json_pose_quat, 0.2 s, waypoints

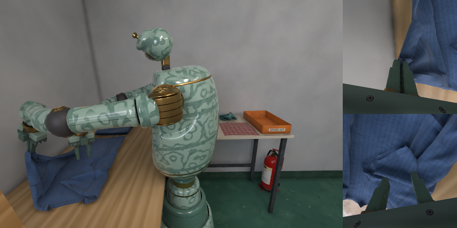R 514 -2 911, 8 7 -99, -72 -69 -11, 40. L 700 71 1000, 44 -12 -89, -84 30 -46, 4. Base. Camera 34 728 1357, 2 -95 -31, -100 -1 -4
{"right": {"position": [0.514, -0.002, 0.911], "rotation": [0.047, -0.919, 0.391, -0.025], "gripper": 0.040}, "left": {"position": [0.700, 0.071, 1.000], "rotation": [0.150, -0.562, 0.793, -0.182], "gripper": 0.004}, "base": [0.000, 0.000, 0.000]}

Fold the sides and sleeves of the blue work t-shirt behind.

{"right": {"position": [0.517, -0.005, 0.910], "rotation": [0.048, -0.932, 0.359, -0.023]}, "left": {"gripper": 0.005}}
